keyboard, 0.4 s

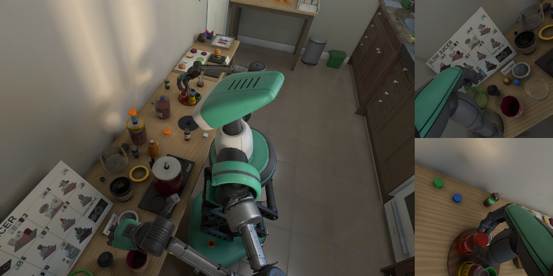R -104 899 1203, 0 100 0, -73 0 68, 22, tips 15 27 124, 24 64 126, 7 66 125, -10 43 56, -22 42 51. L -169 713 225, 0 100 0, 92 0 -39, 96, tips 15 12 123, 21 -106 124, 4 -106 125, -13 -107 122, -28 -104 102. Base. Camera 996, 4 75 66, 100 -6 0

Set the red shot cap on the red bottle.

R> z2 thumb -1 -9 2 index 1 6 1 middle 0 4 1
